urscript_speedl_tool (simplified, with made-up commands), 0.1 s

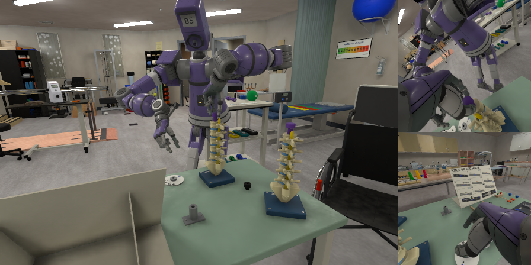R -118 321 872, 52 82 -24, -42 0 -91, 28, tips 15 17 125, 15 76 125, 6 43 74, -10 40 66. L 60 170 870, -1 100 -1, 41 -1 -91, 20, tips 25 -29 124, 24 -67 125, 6 -61 125, -10 -43 56. Base. Camera 473, -1 28 96, 100 2 0

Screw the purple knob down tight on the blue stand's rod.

right: speedl(in_tool([0.000, 0.000, 0.000, 0.00, 0.00, 0.00]), a=5)
right: rq_move(179)
right: set_thumb([0.000, 0.000, 0.000])
right: set_index([0.000, 0.000, 0.000])
right: set_middle([0.000, 0.000, 0.000])
right: set_ring([0.000, 0.000, 0.000])
left: speedl(in_tool([0.000, 0.000, 0.000, 0.00, 0.00, 0.00]), a=5)
left: rq_move(193)
left: set_thumb([0.002, 0.014, 0.001])
left: set_index([-0.003, -0.010, 0.000])
left: set_middle([-0.004, -0.012, 0.000])
left: set_ring([0.000, 0.000, 0.000])
set_base([0.000, 0.000, 0.00])
